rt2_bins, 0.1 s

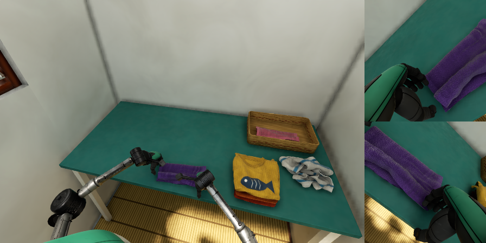R 621 -95 833, -14 1 -99, 98 13 -13, 50, tips 15 15 125, 21 79 125, 4 79 125, -13 80 122, -27 82 109. L 664 145 862, -3 0 -100, -100 2 3, 44, tips 15 -17 124, 21 -76 125, 4 -77 125, -13 -77 122, -27 -79 110. Base. Camera 141 -189 1651, 74 25 -62, 30 -95 -4

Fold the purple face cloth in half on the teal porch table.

0 130 128 127 128 128 128 125 128 128 128 128 128 128 128 128 128 128 128 128 128 128 128 128 128 128 128 128 128 138 128 128 128 128 128 128 128 128 128 128 128 128 128 128 128 128 128 128
